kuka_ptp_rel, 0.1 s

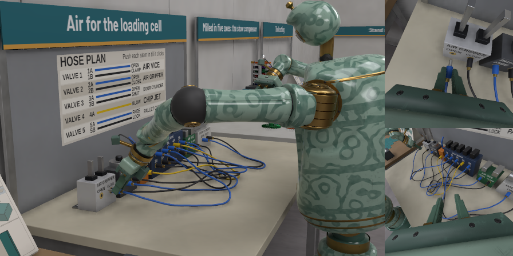R joints 135 101 -110 102 -79 88 -79, 435 -439 267, 44 63 -64, 82 -57 0, 28. L joints 107 44 -120 94 -138 56 57, 641 272 75, 57 3 -82, 5 -100 -1, 14. Torso joints 275. Base. Camera -106 1409 532, 40 -90 -20, -91 -40 0

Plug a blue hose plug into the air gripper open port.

R: PTP_REL {A1 -0.01, A2 -0.03, A3 -0.04, A4 -0.06, A5 0.03, A6 -0.02, A7 -0.04}
L: PTP_REL {A1 -1.01, A2 -0.72, A3 0.18, A4 -1.71, A5 0.55, A6 -1.28, A7 -0.83}
L: GRIP(7.4)
